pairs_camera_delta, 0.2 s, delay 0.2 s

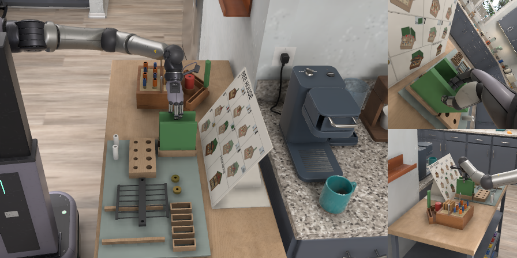R -57 -53 1482, -6 75 65, 10 66 -75, 18, tips 13 25 104, 20 55 105, 5 54 105, -8 34 55. Base. Camera 1897, 6 -76 -65

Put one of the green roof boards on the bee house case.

position x=+0 y=+6 z=+5 rotation rx=-0.1 ry=+0.0 rz=+0.0 grip=-10 thumb thumb_x=+0 thumb_y=+6 thumb_z=+0 index index_x=+0 index_y=-6 index_z=+0 middle middle_x=+0 middle_y=-6 middle_z=+0 ring ring_x=+0 ring_y=+0 ring_z=+0 | base forward=+0 left=+0 turn_left=+0.0
